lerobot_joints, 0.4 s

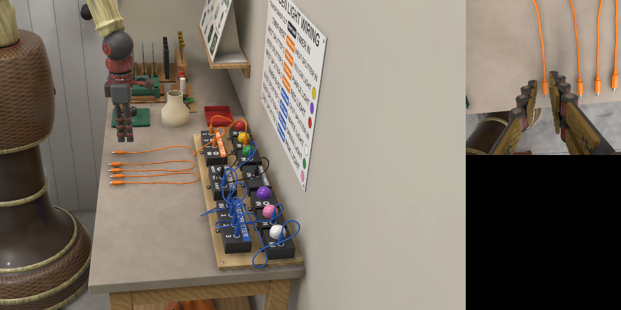R joints 54 43 6 104 5 28 137, 381 -454 73, 3 4 -100, -27 -96 -4, 19. Torso joints 292. Base. Camera 179 -1851 831, 31 80 -51, 94 -34 5
{"j1.pos": 53.6, "j2.pos": 42.9, "j3.pos": 6.0, "j4.pos": 104.2, "j5.pos": 5.3, "j6.pos": 27.6, "j7.pos": 137.4, "grip.pos": 14, "t1.pos": 291.5, "forward.pos": 0.0, "left.pos": 0.0, "turn_left.pos": 0.0}

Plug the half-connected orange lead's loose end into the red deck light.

{"j1.pos": 51.9, "j2.pos": 43.9, "j3.pos": 6.1, "j4.pos": 103.7, "j5.pos": -3.5, "j6.pos": 28.7, "j7.pos": 147.0, "grip.pos": 14, "t1.pos": 291.6, "forward.pos": 0.0, "left.pos": 0.2, "turn_left.pos": 0.0}
